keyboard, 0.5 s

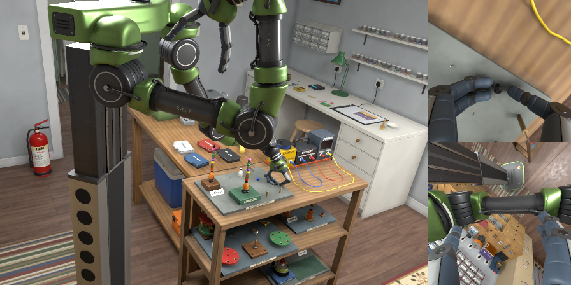R -24 207 926, -36 93 8, 89 37 -26, 126, tips 0 -75 145, 12 74 147, -12 74 147. L 398 1005 1641, 10 99 4, 84 -6 -55, 22, tips 0 20 130, 12 -19 131, -12 -19 130. Base. Camera 1884, 4 44 90, 100 -8 0

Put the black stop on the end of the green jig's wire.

L> s1 x9 thumb 0 -5 0 index 0 5 0 middle 0 4 0
